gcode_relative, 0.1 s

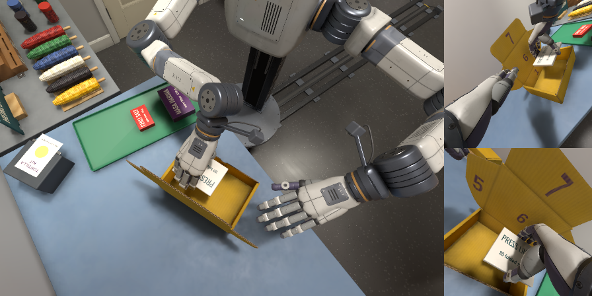R 609 102 937, -1 0 -100, 100 -1 -1, 85, tips 15 -4 125, 21 95 126, 4 96 125, -13 95 122, -27 92 108. L 566 338 993, 13 -11 -99, -76 63 -17, 30, tips 56 -104 75, 27 -143 97, 4 -153 102, -17 -145 97, -40 -123 85. Base. Camera 736 211 1537, -33 -15 -93, -53 85 5

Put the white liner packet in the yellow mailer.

T1 G91 G1 X1.2 Y8.9 Z-6.2 A0.0 B0.0 C0.0 S70.3
T2 G91 G1 X0.0 Y0.0 Z0.0 A0.0 B0.0 C0.0 S29.1
